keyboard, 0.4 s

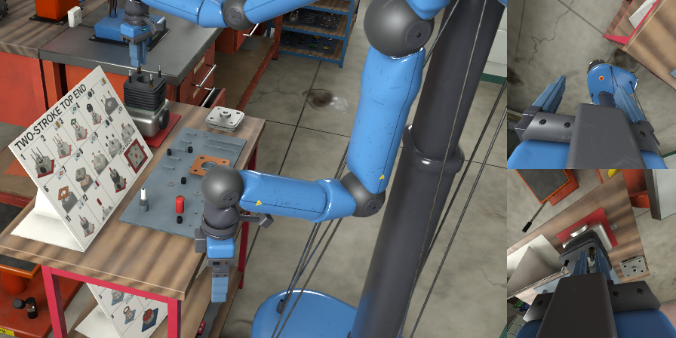R -282 769 1592, 0 100 0, 54 0 84, 16. L -3 835 799, 0 100 0, -13 0 99, 94. Base. Camera 1775, 5 58 81, 100 -8 0

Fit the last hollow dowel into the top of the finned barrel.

R> d1 x7
